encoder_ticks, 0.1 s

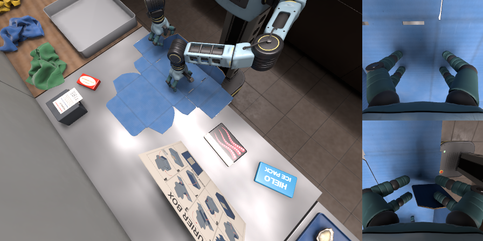R joints 106 41 -113 110 -78 75 65, 422 -134 872, -6 3 -100, -100 0 6, 41, tips 18 -29 113, 19 28 112, -19 30 114, -19 -28 113. L joints 89 26 -100 84 -90 80 59, 512 89 837, 0 0 -100, 100 1 0, 76, tips 19 46 131, 19 -46 131, -19 -46 131, -19 46 131. Torso joints 630. Base. Camera 790 436 1577, -19 -24 -95, -74 67 -2
3258,2511,761,3300,1158,2898,2785,41,18,-29,113,19,28,112,-19,30,114,-19,-28,113,3066,2340,912,3003,1029,2955,2717,76,19,46,131,19,-46,131,-19,-46,131,-19,46,131,630,0,0,2048

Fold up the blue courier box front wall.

3193,2432,802,3173,1281,2925,2726,41,19,-28,113,19,28,112,-19,28,112,-19,-29,113,3056,2341,905,3005,1022,2944,2716,76,18,45,131,19,-48,131,-19,-49,131,-19,44,131,629,0,0,2048
